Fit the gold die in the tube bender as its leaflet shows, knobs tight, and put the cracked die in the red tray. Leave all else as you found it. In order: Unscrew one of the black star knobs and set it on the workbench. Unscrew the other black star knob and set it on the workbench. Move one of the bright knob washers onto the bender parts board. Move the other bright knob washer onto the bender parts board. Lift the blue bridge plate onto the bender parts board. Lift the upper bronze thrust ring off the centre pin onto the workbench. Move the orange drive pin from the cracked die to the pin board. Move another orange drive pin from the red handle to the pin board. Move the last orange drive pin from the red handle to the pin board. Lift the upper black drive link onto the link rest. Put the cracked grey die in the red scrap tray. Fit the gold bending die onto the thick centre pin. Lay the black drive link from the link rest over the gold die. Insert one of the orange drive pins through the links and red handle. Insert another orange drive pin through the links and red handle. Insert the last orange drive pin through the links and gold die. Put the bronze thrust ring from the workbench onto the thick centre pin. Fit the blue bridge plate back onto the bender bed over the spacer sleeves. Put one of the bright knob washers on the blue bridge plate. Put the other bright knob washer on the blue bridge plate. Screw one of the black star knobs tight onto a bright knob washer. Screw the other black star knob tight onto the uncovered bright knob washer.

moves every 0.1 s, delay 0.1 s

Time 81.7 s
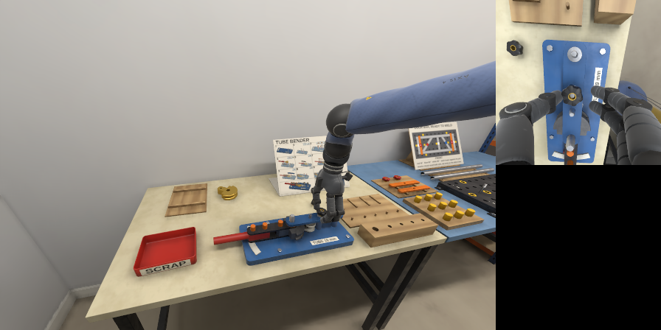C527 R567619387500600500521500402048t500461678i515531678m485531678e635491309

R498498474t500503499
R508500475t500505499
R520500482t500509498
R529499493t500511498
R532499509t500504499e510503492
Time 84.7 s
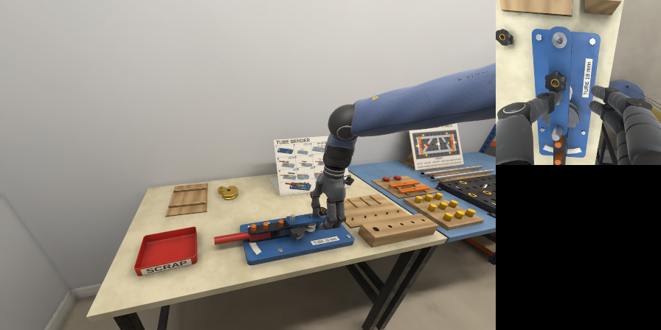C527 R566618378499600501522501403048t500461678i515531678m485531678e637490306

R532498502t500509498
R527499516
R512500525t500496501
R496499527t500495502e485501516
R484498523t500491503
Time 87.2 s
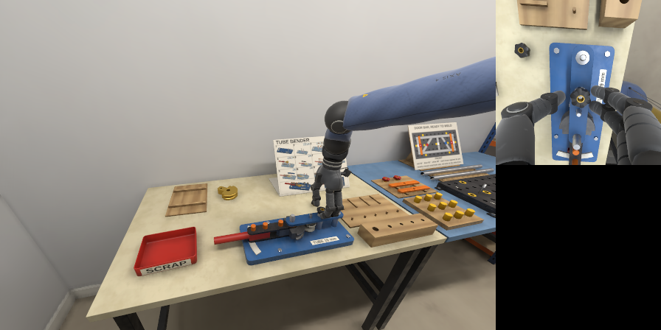C527 R569617392500600500521500402043t500466677i515531678m485531678e633491311

hold
R498499500500497500500t500506500i500495501m500494500
R498500501500494500500i500490501
R498500501500494500500t500506499i500495500m500494499
R499500501500494500500t500506500i500499500m500499500
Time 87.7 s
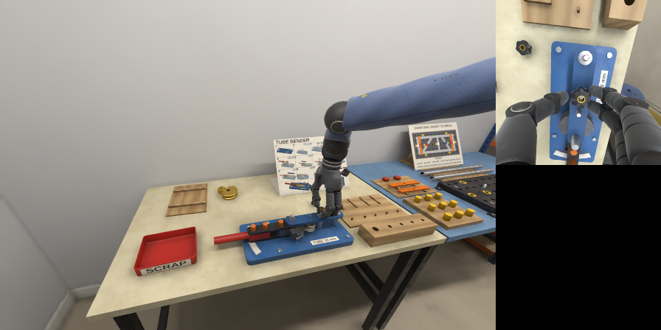C527 R568618392499600500526500404033t500472677i515527679m485528679e632491311

R498500501500489500500t500504499i500496498m500496499
R498499501500481500500t500507498i500492498m500492498
R498499500501470500500t500511495i500488496m500488496
R497499499501461500500t500511495i500487496m500487496e502504502
R497498499501457500500t500511496i500486496m500486496
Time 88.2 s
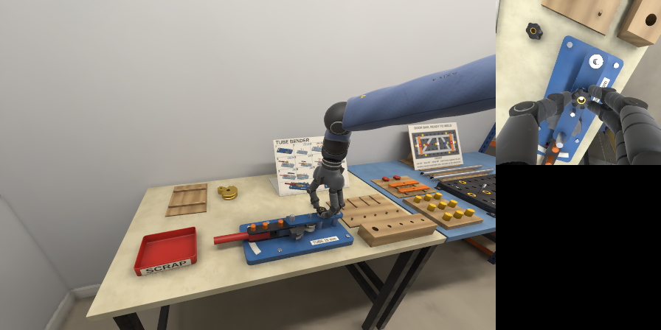C527 R568618392499600500558500419026t500478675i515526678m485527678e631489311

R498498500500456500500
R498496499500456499500e500502501
R497496499501458500500i500488496e503506501
R498497500501473500500e503504500
hold
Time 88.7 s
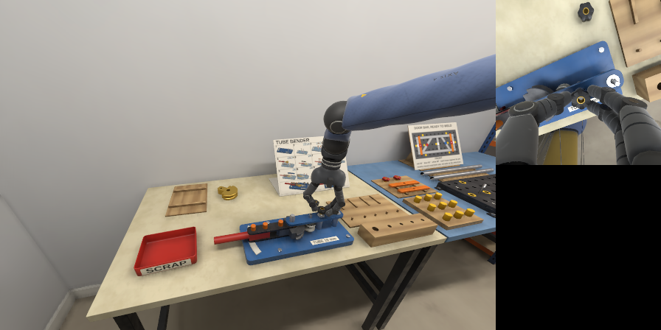C527 R568617391499600500598501481026t500477675i515525678m485526678e631490311

R499498500500498500500
hold
hold
R498486501
R498474503500502500500
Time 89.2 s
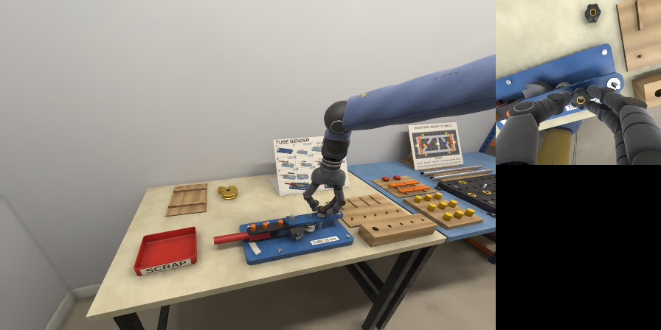C527 R568617391499600500599501485026t500477676i515525678m485526678e632489311

R495474512500510500500
R492485525500521499500
R488502542500534499500
R485516555500544500500e472530541
R484529557500546500500
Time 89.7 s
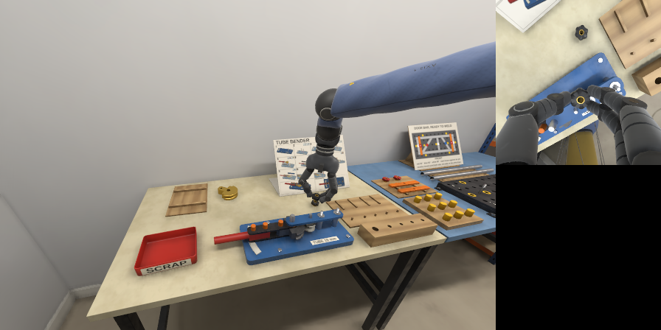C527 R564610405499600499586500450026t500477676i515525678m485526678e626490316

R485536554501544499500
R488545544501537499500
R490549534501529499500
R494545520502518500500
R496536509502509500500
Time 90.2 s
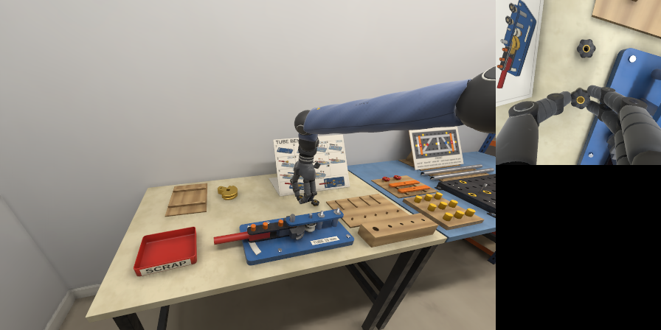C527 R558632428499600498537499407026t500477676i515525678m485526678e611512336

R499523502
R499514500
R499506499
hold
hold
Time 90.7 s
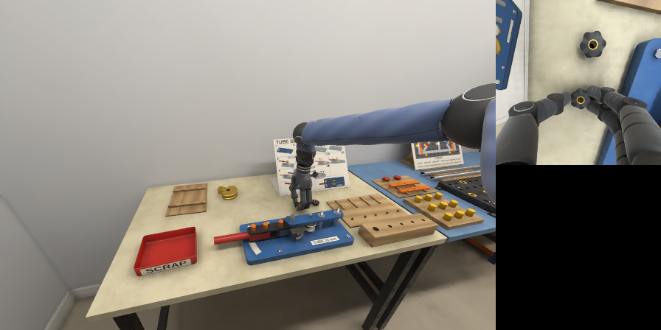C527 R558642430499600500532500405025t500477676i515524678m485526678e611520339

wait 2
R499499499t500506498i500495499m500494499
Rt500499500i500499500m500499500
R499498499t500499500i500502500m500501500
R499496498t500498500i500503500m500503500
R499488498t500498500i500503500m500503500e496493500
R499479499
R499473499t500498500
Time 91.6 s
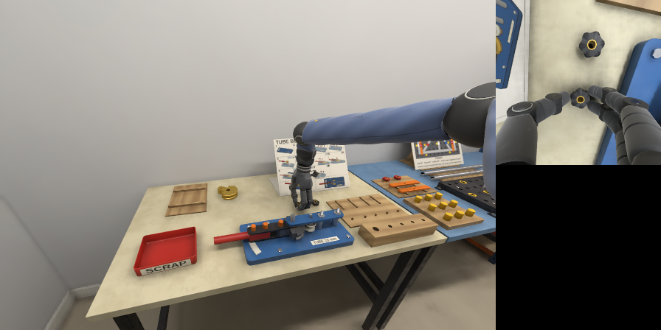C527 R558641430499600500532500405031t500474676i515527678m485528678e611519339

R499471498t500497500
R503462495500501500500i500501500
R508453489t500498501
R518448475500503500500
R527451463499505500500
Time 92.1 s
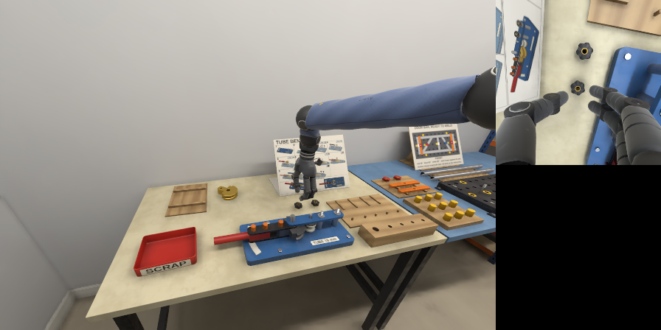C527 R560623427499600500532501405036t500471676i515529678m485529678e613508333

R534462455499506500500e538477464
R534476454499506500500e538483464
R526493464499505499500t500499500e527488473
R516505477e513491484
R506507489499501500500e503495494
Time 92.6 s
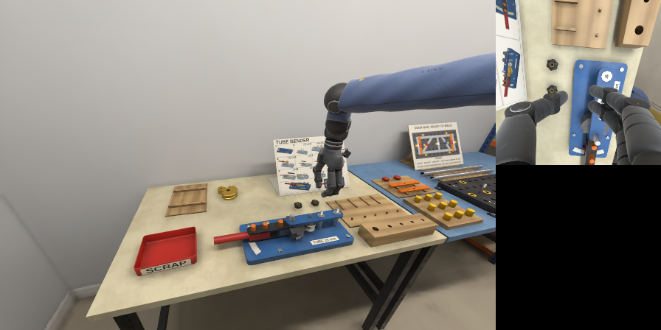C527 R575607408499600501522501403037t500470677i515529678m485529678e632496316

hold
hold
hold
hold
R500499499
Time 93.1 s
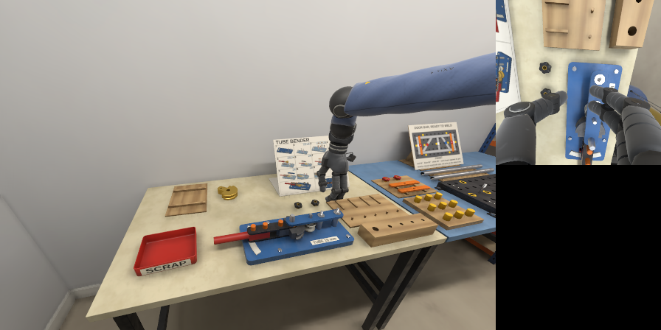C527 R577609405499600500522500402037t500469677i515529678m485529678e633494313

hold
hold
hold
Rt500497501i500503501m500503501
Rt500483505i500518504m500517504
Rt500465506i500540505m500539505
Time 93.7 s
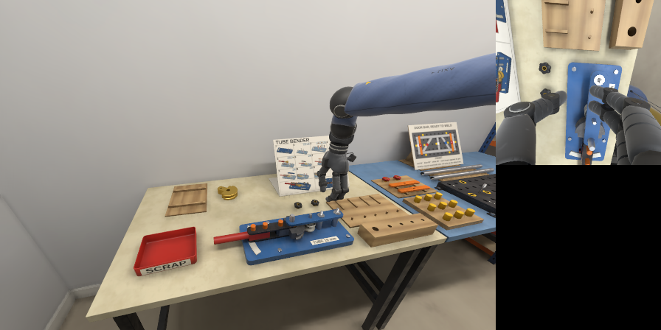C527 R578609405499600500522500402041t500467677i515531679m485531679e633494313

Rt500452501i500547501m500547501
Rt500457495i500543495m500544495
Rt500474494i500527494m500527494
Rt500486496
Rt500493498i500505499
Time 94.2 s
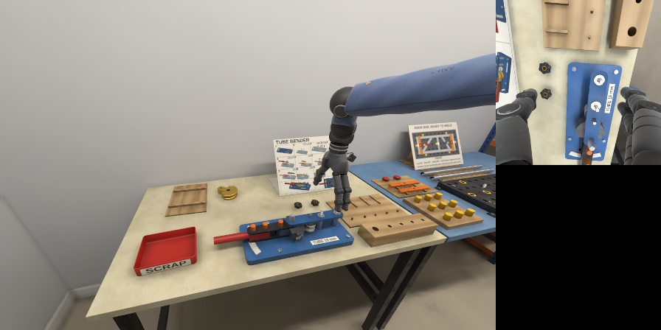C527 R578609405499600500522500402152t500412678i515588679m485588679e633494313

hold
R499497499t500509500i500491500m500492500
R500495498t500513500i500488500m500488500
R501494496i500489500m500488500
R501495495t500509499i500490499m500489499
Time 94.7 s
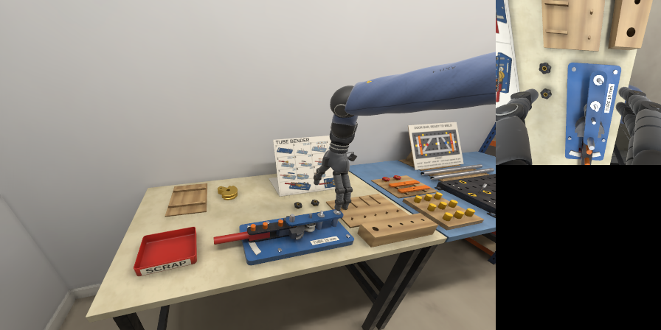C527 R578608405499600500522501402140t500418677i515580679m485580678e633494313

R503497494t500507500i500489500m500489500
R504498492t500507500i500489500m500489500
R505500490t500506500i500488500m500488500
R506502489t500507500i500489500m500488500
R507504489t500507500i500489500m500488500
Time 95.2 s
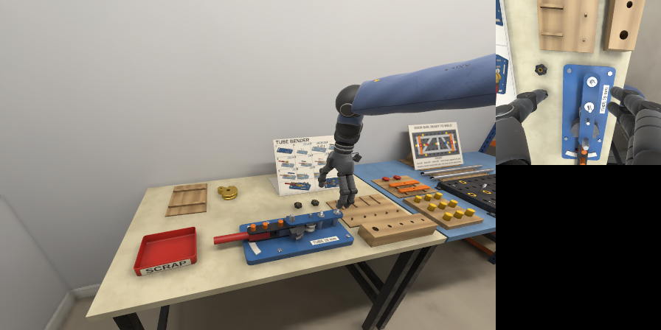C527 R581607401499600500522501402112t500429677i515564678m485563678e636493310

R507506489499500499500t500508500i500488500m500488500
R506507489t500509500i500488500m500488499
R505508490t500509499i500488496m500488493
R505509492t500509500i500488490m500488488
R504509493t500509500i500488484m500487484
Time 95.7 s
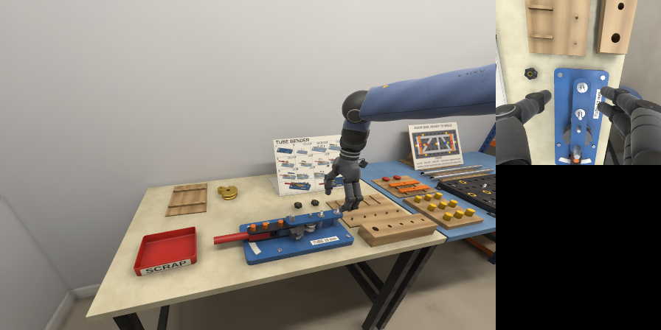C527 R585612396500600500522500402081t500441676i515546676m485544674e641495307

R502509495t500510500i500489486m500489489
R500508497t500512493i500489492m500490494
R499507498t500512488i500489497m500491498
R499505498t500512484i500494499m500494499
R500507499t500512488i500494499m500495499
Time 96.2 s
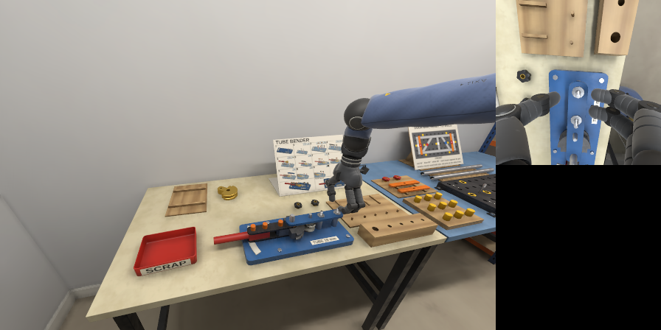C527 R586617394500600500522500402046t500459668i515528661m485527661e643498307

R499510499t500509493
R499513499t500507498e502508504
R499513499t500505500i500499500e502508504
R499512499t500505500e502508504
R498511499i500499500e502509504
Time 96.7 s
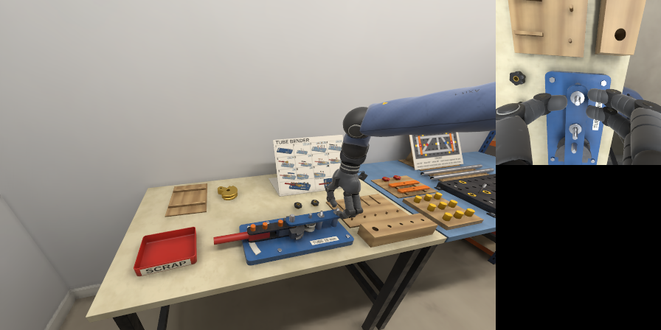C527 R586623394500600499522499402029t500472659i515524660m485524660e644501308

R498508499t500505498i500497499m500497499e501508504
Rt500501500i500501500m500500501e501505502
R499501500i500501501m500501501
Ri500502501
hold
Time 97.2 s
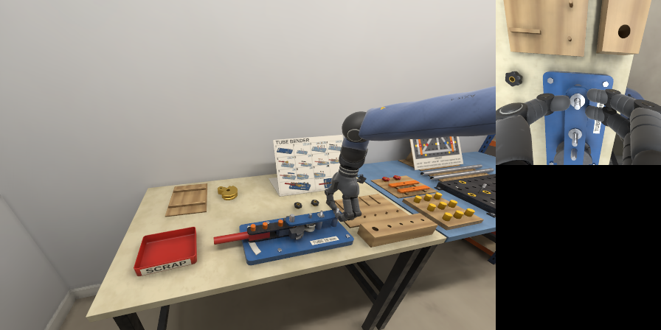C527 R586626394500600500522500402024t500476658i515523659m485523659e644503309

Rt500499501i500502501m500502501
Rt500498501
Ri500502502m500502502
Rt500498502
Rt500505501i500496501m500496501
R499502499
Ri500495500m500495500
Rt500503500i500495500m500495500
Rt500498500i500495500m500495500
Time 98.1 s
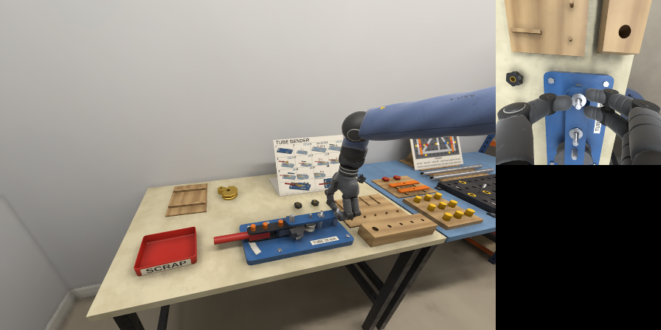C527 R586626395500600500522500402018t500479658i515520660m485520660e644503309

R500501498i500495500m500496500
Rt500499500i500501500m500501500
Rt500503499i500501500m500501500
Rt500504499i500500499m500500499
R499501499m500499500
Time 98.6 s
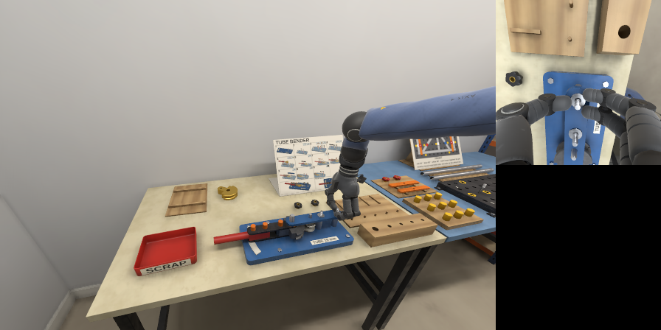C527 R586626395500600500522500402015t500478658i515516659m485517659e644503309

R499496498t500504499i500498500m500498500
R499488498t500503499
R499480499t500504499i500498500m500497500
R499474499i500498499m500497499
R505475504t500505498
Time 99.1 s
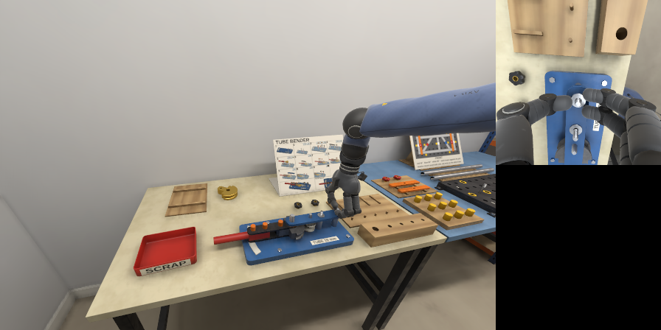C527 R586622394500600500522500402015t500479659i515516660m485517660e644501308

R516481514i500497499m500496498
R530492526e495500505
R542501538e493506511
R550508544e491514518
R552514545e490520522
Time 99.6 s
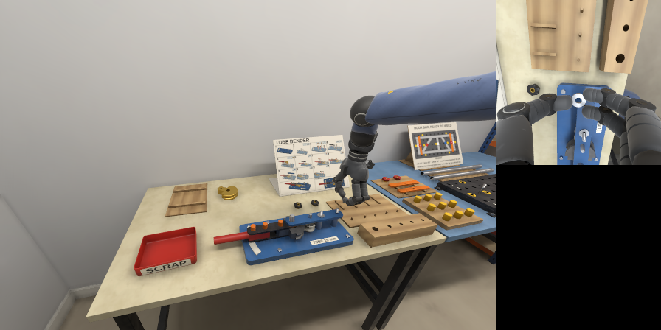C527 R598615405499600499522499402015t500479659i515516660m485517660e642499309

R552519544e488524525
R550524543e485528529
R546531540e484534531
R541538537e484540531
R532541528e489545527
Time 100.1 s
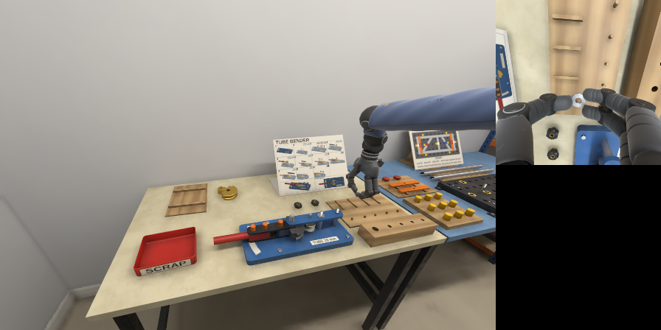C527 R624627428499600498521499402015t500479659i515516660m485517660e634511321

R519538516e499546518
R507530506e505539510
R501519501e505529506
R498509499
hold
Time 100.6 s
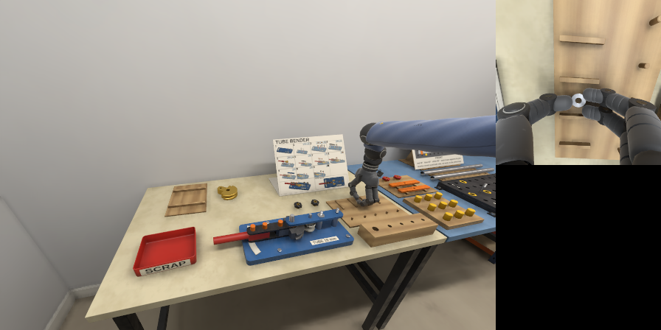C527 R634645436499600499521499402014t500479659i515516660m485517660e633529329

R499500499
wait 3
R499499499t500502499i500499500m500498499
R499498499t500500501i500499500m500499500
Rt500498500i500502500m500502500
R499496499t500497500i500503500m500503500
R499487499t500495500i500505500m500505500
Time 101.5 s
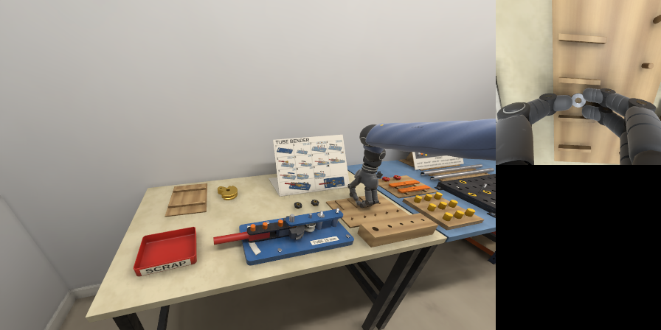C527 R634646436500600500521500402015t500479659i515516660m485517660e634530329

R497476498i500507500m500506500
R490465494i500505500
R481460487
R467460477
R456464469
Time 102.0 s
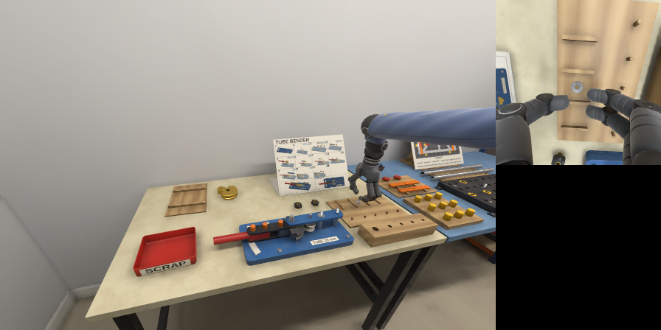C527 R630633434500600500522500402027t500474659i515523660m485524660e636521325

R449470465t500501500
R446476463
R444481462e503481487
R443484461e496474489
R443487461e495477491
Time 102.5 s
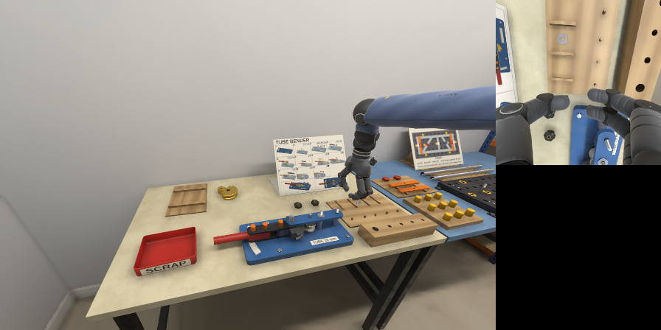C527 R605619416501600501522501402026t500475659i515523660m485524660e641509315

R443490461
R444494461
R446498463
R456504470
R468509478e497505506
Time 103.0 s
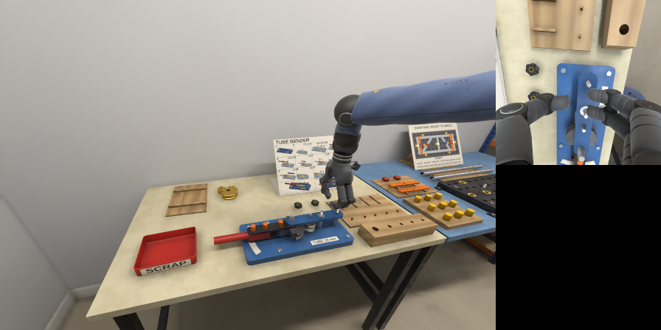C527 R577614396501600501522501402026t500475659i515523660m485524660e640501311

R482513489e499507506
R493515496e501510506
R498515499e503512505
R499515499e503512504
R499514499e502511504
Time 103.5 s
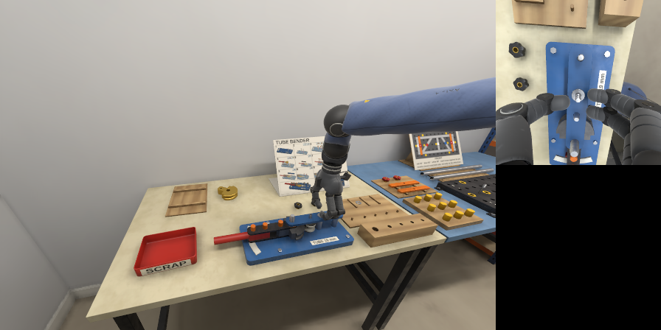C527 R569621391500600500521500402026t500475659i515523660m485524660e639504314

R498512499e502509504
R498506499
Rt500499500
hold
hold
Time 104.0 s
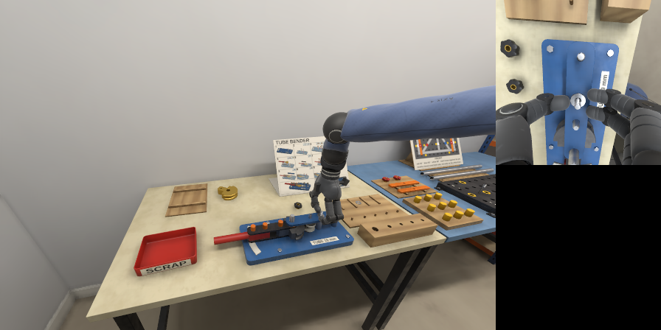C527 R569626391500600500521500402026t500475658i515523659m485524659e640506315

Ri500501501
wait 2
Rt500504501i500496501m500496501
R498502500
R498501500i500496501m500496501
Rt500503500i500495500m500495500
R499501499t500503500i500495500m500495500
Rt500503500i500495500m500495500
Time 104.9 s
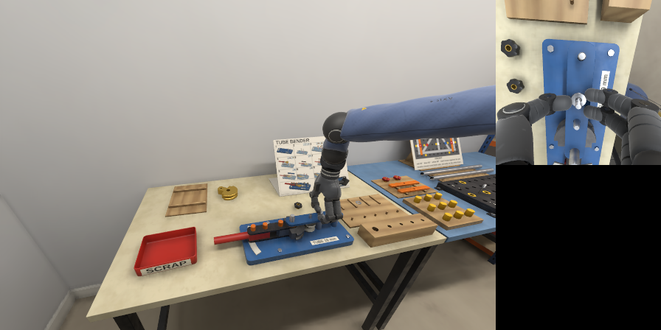C527 R569626391500600500521500402017t500479658i515518660m485519660e640506315

Rt500499500i500500501m500501500
Rt500501499i500499499m500499499
Rt500503498i500498498m500498498
R499499499i500498499m500498499
R499492499i500497499
R499483499
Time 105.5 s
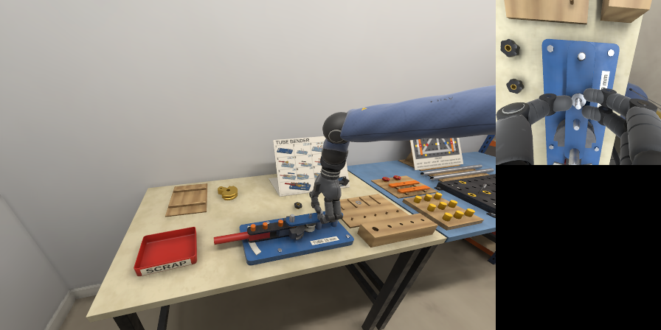C527 R569626391500600500522500402015t500479658i515517659m485517659e640506315

R498475499
R500474500
R510478508
R522484519
R537493532e500501501
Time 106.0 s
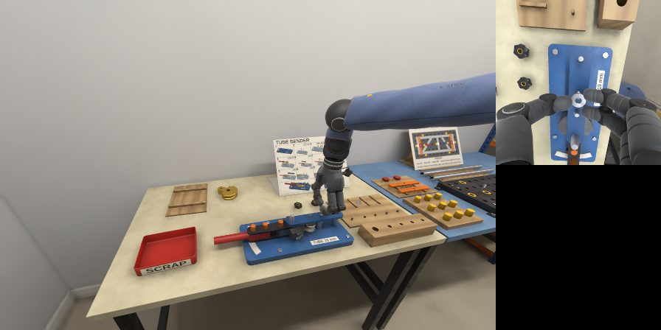C527 R570616392500600500522500402015t500479658i515517660m485517659e640501312

R549503540e498507506
R554511544e497513510
R553517543e496518514
R551523542e494522518
R549529540e492527521
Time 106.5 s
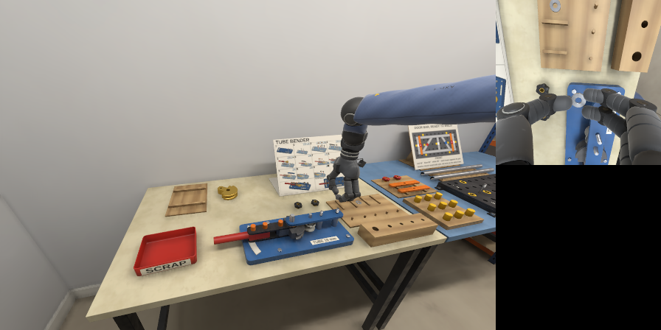C527 R595618412499600499522499402015t500479658i515517660m485517659e638505315

R544537536e491532523
R536543530e492536523
R524542520e495533518
R512536510
R503524502
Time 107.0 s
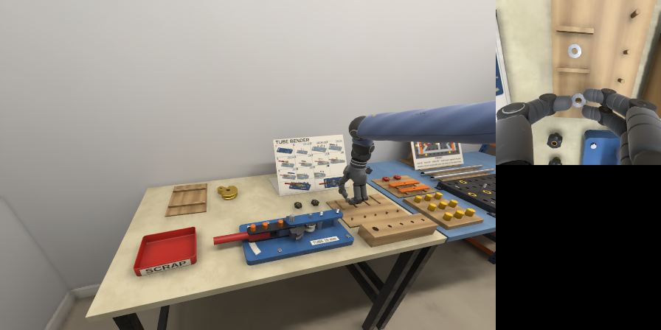C527 R616638429499600498521499402015t500479658i515517660m485517659e634519325

R499514499
R498506499
hold
hold
hold
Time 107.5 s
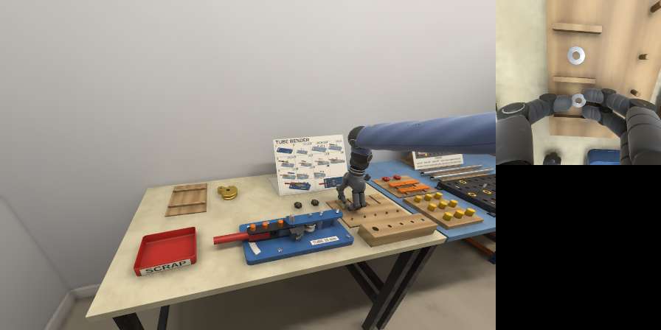C527 R617646430500600500521500402015t500479658i515517660m485517659e635524327

hold
Rt500502500i500498500
R499498499t500501500i500499500m500499500
R499497499t500498500i500502500m500502500
R499496499t500497500i500503500m500503500
R499487499t500495500i500505500m500505500
R497477498t500489500i500513500m500512500
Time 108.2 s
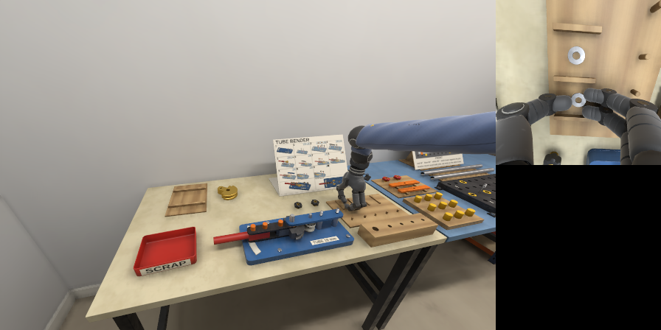C527 R617645430500600500521500402018t500478658i515518660m485518659e635524327

R491463494t500487501i500516501m500516501
R483455487
R470452477i500507501m500508501
R457457468499500500500m500503501e501472486
R449465462e501475487
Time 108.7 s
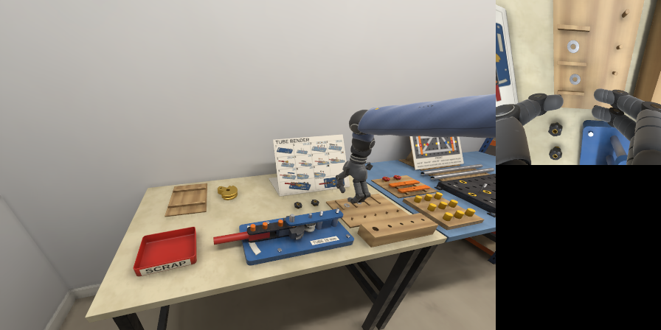C527 R610627425500600500521500402048t500464659i515534661m485534660e636512321

R445473459498500500500e500481489
R443481457e500487492
R442486457e499490495
R442491457e497492498
R444497458498500501500e488484499
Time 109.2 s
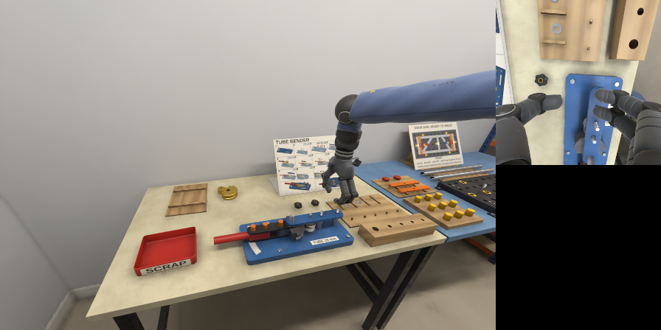C527 R582614404501600500521500402049t500463659i515535661m485535661e637501314

R454507466e487488503
R467513476e492500506
R483519487e499511508
R494520495
R499519499
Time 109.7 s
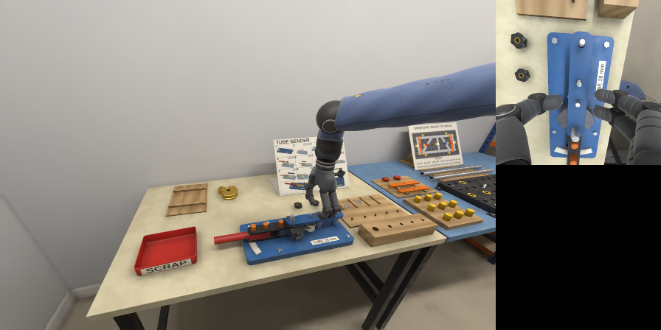C527 R563618389501600498521498402049t500463659i515535661m485535661e634497315

R499518499
R498517499
R498514499e504518508
R499508500e504516506
hold
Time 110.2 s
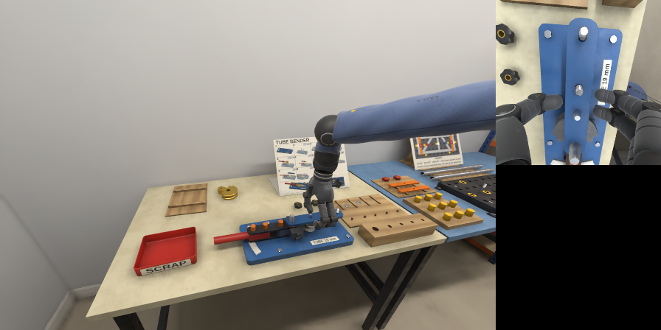C527 R563628389500600498521498402049t500463659i515535661m485535661e635504318

R499499499
hold
hold
hold
hold
hold
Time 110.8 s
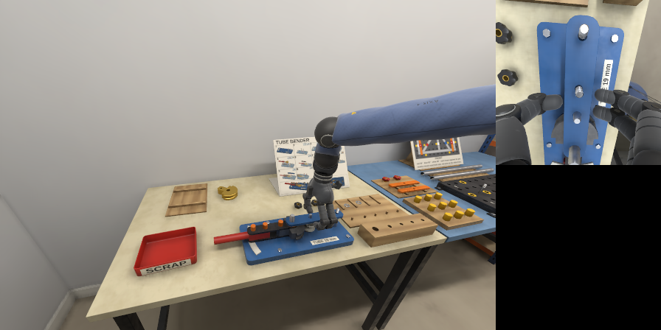C527 R563629389500600498521498402049t500463659i515535661m485535661e635505318

hold
R498499500
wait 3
R499499499t500504499i500496499m500496499
R499500499t500512499i500488499m500488499
hold
